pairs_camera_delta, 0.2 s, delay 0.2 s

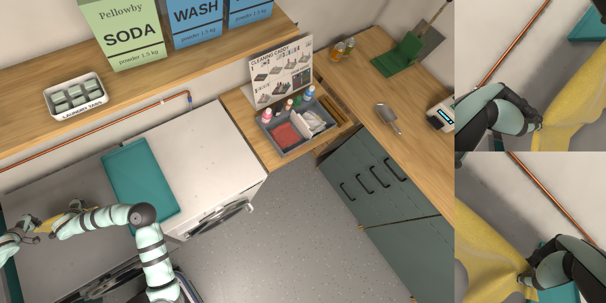R -621 249 1053, -6 37 93, -35 -87 33, 0, tips 13 32 105, 19 41 105, 3 41 105. L -786 301 1017, -5 37 93, 35 88 -33, 0, tips 12 -35 105, 19 -40 105, 3 -40 105. Base. Camera 1234, 4 -39 -92

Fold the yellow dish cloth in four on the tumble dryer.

R: position x=+5 y=+4 z=-13 rotation rx=+0.0 ry=+0.1 rz=+0.0 thumb thumb_x=+1 thumb_y=+13 thumb_z=-4 index index_x=-2 index_y=-9 index_z=-4 middle middle_x=+0 middle_y=-3 middle_z=-2 | L: position x=+5 y=+1 z=-23 thumb thumb_x=+1 thumb_y=-11 thumb_z=-4 index index_x=-1 index_y=+6 index_z=-3 middle middle_x=+0 middle_y=+4 middle_z=-2 | base forward=+0 left=+0 turn_left=+0.0
